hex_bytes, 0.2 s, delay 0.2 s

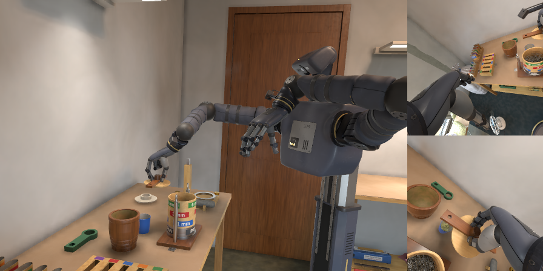R -172 324 1135, 0 100 0, -98 0 17, 21, tips 15 29 124, 23 65 125, 6 65 125, -10 42 56, -22 42 51. L 174 145 852, 0 100 0, 91 0 42, 96, tips 15 12 123, 21 -106 124, 4 -106 125, -13 -107 122, -28 -104 102. Base. Camera 528, 1 12 99, 100 -4 0

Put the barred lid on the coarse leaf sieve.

8D46207557FF800835EF0800800800800800800800800800800800800800800800800800800800800800000800800800800800800800800800800800800800800800800800800
